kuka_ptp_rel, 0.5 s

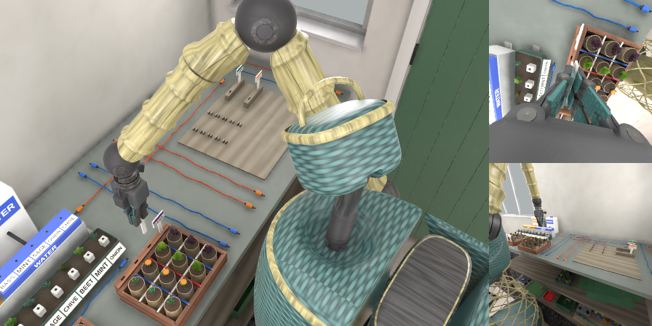R joints 152 -7 34 114 -15 -40 -53, 574 99 1023, -1 0 -100, -99 -16 1, 3. Torso joints 616. Base. Camera -104 493 2060, 41 -53 -75, -78 -62 1

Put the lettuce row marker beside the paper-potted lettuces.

PTP_REL {A1 -3.24, A2 -2.82, A3 -1.52, A4 0.92, A5 -1.06, A6 5.21, A7 1.07}
GRIP(0.0)
